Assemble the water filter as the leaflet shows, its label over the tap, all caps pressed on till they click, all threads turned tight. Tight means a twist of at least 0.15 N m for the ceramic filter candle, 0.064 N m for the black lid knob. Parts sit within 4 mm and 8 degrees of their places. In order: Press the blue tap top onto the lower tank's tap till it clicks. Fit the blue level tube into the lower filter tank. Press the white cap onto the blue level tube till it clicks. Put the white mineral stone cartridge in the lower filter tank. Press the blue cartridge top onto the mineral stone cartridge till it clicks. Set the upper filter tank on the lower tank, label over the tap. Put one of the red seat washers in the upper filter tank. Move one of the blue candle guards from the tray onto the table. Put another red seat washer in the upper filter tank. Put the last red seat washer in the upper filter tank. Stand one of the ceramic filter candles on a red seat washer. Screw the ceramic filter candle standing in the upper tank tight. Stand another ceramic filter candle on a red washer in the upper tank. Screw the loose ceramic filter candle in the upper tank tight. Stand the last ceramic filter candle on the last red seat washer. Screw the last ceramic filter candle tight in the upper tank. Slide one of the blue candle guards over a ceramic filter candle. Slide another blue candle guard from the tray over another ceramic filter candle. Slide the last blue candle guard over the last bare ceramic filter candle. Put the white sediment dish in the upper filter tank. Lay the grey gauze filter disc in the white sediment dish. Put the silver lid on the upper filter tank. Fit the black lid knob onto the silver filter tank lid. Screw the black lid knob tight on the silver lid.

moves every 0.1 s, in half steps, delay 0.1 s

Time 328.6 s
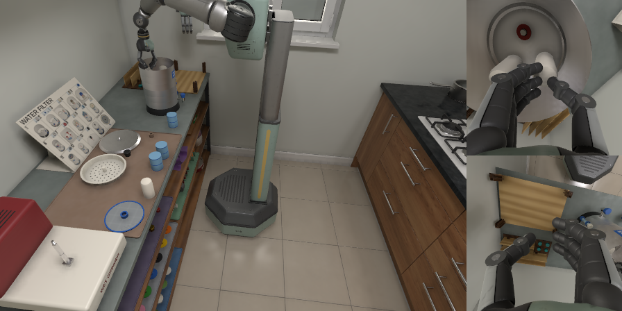C541 R431625694500600500517500401025t500477645i523521647m500521646r477520646e496542722 L384653621499600500403499477007t500514645i523488647m500490646r477489646e429552564

L502512494498612499500e501510504
L502512494498614499500m500496503e501510504
L500512494498614499500e501508504
L500512494501612498500e499510504
L500512494500612500500m500496503e499510504
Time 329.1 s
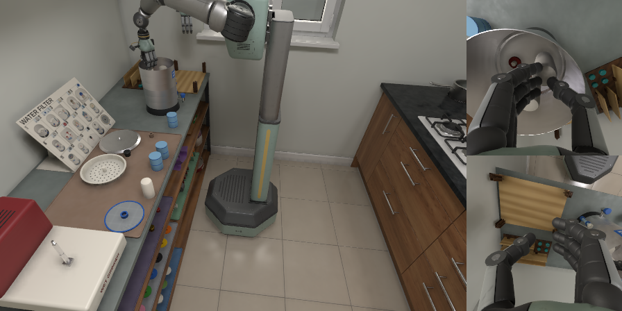C541 R431625694500600500517500401025t500477645i523521647m500521646r477520646e496542722 L384653621500600500431500573007t500513645i523488647m500489646r477489646e429552564

L499512496500612500500t500499499e499510502
L499512496500614500500e502506507
L499512498500614500500e501506504
L499512498500614500500m500495503e499512504
L499512498501612498500e502506507
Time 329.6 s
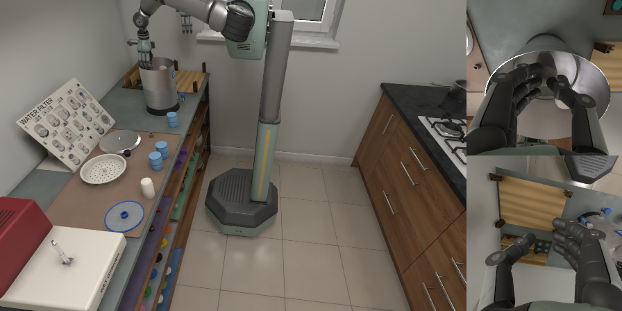C541 R431625694500600500517500401025t500477645i523521647m500521646r477520646e496542722 L384653620500600499528501596006t500513645i523488647m500489646r477489646e429551564

L501512498501598498500t500501500e504500507
L500512500500580500500e503502505
L502512501500552500500m500494503
hold
hold
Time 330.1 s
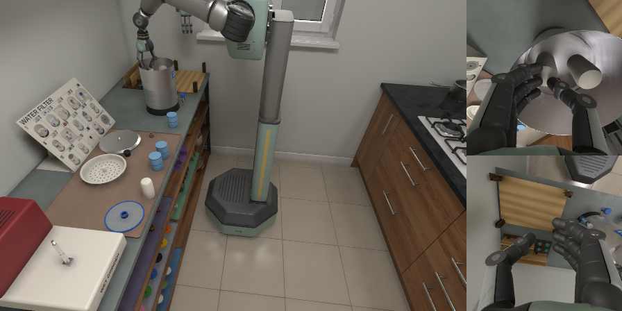C541 R431625694500600500517500401025t500477645i523521647m500521646r477520646e496542722 L384653620499600499588501548006t500513644i523488647m500490646r477489646e430550565

L502502501t500500501m500493504
L502494501501498498500m500492504
L502494499502474501500
L503498497502444501500m500496501
L506498493502416501500m500503498e489538497
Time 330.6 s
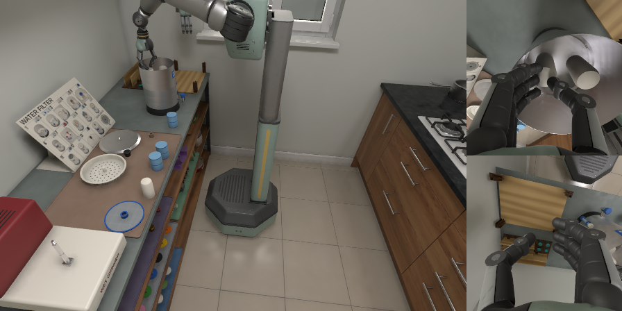C541 R431625694500600500517500401025t500477645i523521647m500521646r477520646e497542722 L384652621499600500584501554012t500513645i523488647m500484650r477489646e430549564

L506496493500394500500m500505497e490544499
L504498493500390500500
L503500497499392502500
L505500497499390502500
L505498497500390500500
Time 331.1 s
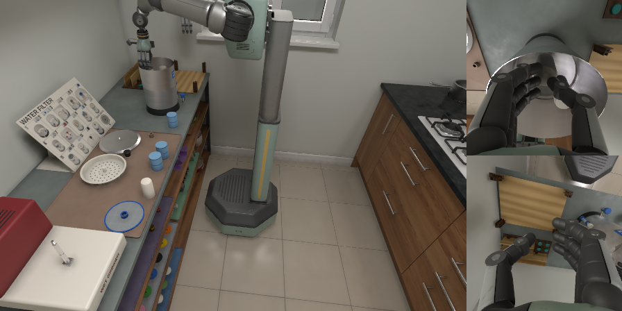C541 R431625694500600500517500401025t500477645i523521647m500521646r477520646e497542722 L384652620500600500505500600009t500513645i523488647m500488647r477489646e427558562

L503498497502386501500m500501500e503516509
L504500495501386502500e505506510
L504498495499386502500e503504509
L505498497500386500500e503502509
L504500499502384501500e502504507
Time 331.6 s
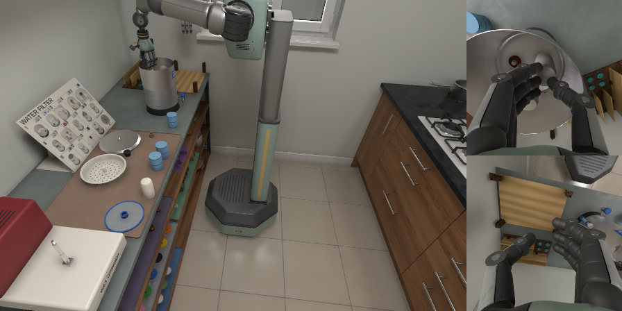C541 R431625694500600500517500401025t500477645i523521647m500521646r477520646e497542722 L384652620500600500414500552008t500513645i523488647m500488647r477489646e426561562

L505498497499386502500e503506509
L503498497499384502500e503506509
L503500497502386501500e504502507
L503498497502384501500e505500510
L504498495499386502500e503506509
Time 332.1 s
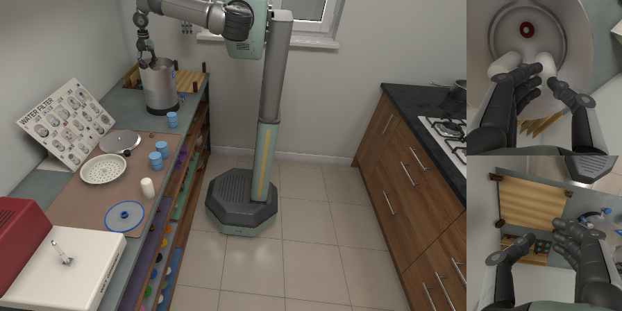C541 R431625694500600500517500401025t500477645i523521647m500521646r477520646e497542722 L384652621500600500415500447008t500513645i523488647m500488647r477489646e426561562

L503498497499384502500e503506509
L503498497502384501500e505502510
L503498497502386501500e505502510
L503498497501386502500e502506507
L503498497499386502500e502510509
